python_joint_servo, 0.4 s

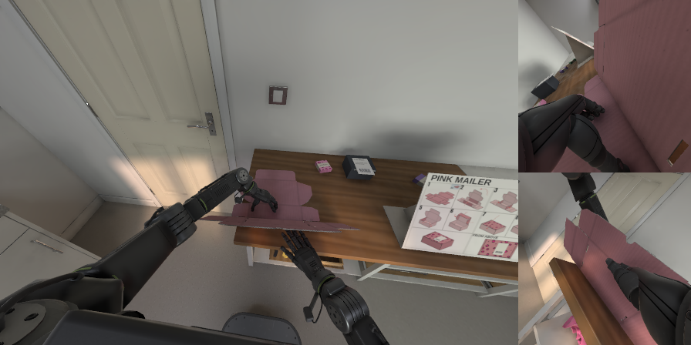R joints -31 23 -20 128 15 -25 -9, 335 -78 932, 40 26 -88, 74 48 47, 24, tips 47 87 62, 22 120 82, 3 128 86, -15 123 81, -33 105 70. L joints 46 13 -54 47 85 -66 -69, 534 42 874, -13 -5 -99, -9 99 -4, 81, tips 13 10 103, 18 -88 105, 3 -90 105, -11 -90 102, -23 -87 87. Torso joints 868. Base. Head 7 46. Camera 129 11 1539, 68 9 -72, 13 -99 0
right.servo_j([-0.544, 0.400, -0.354, 2.228, 0.269, -0.441, -0.151])
right.gripper.move(0.024)
right.move_thumb(0.047, 0.087, 0.062)
right.move_index(0.022, 0.120, 0.082)
right.move_middle(0.003, 0.128, 0.086)
right.move_ring(-0.015, 0.123, 0.081)
right.move_little(-0.033, 0.105, 0.070)
left.servo_j([0.810, 0.220, -0.938, 0.827, 1.478, -1.150, -1.212])
left.gripper.move(0.081)
left.move_thumb(0.013, 0.010, 0.103)
left.move_index(0.018, -0.088, 0.105)
left.move_middle(0.003, -0.090, 0.105)
left.move_ring(-0.011, -0.090, 0.102)
left.move_little(-0.023, -0.087, 0.087)
torso.move(0.868)
base.move(0.000, 0.000, 0.000)
head.move(0.129, 0.810)

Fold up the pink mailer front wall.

right.servo_j([-0.600, 0.434, -0.479, 1.828, 0.255, 0.170, -0.193])
right.move_ring(-0.015, 0.124, 0.079)
right.move_little(-0.033, 0.105, 0.071)
left.servo_j([0.815, 0.206, -0.948, 0.799, 1.468, -1.149, -1.211])
left.move_thumb(0.014, 0.007, 0.104)
left.move_index(0.018, -0.089, 0.105)
left.move_middle(0.002, -0.090, 0.107)
left.move_ring(-0.010, -0.090, 0.102)
left.move_little(-0.024, -0.088, 0.086)
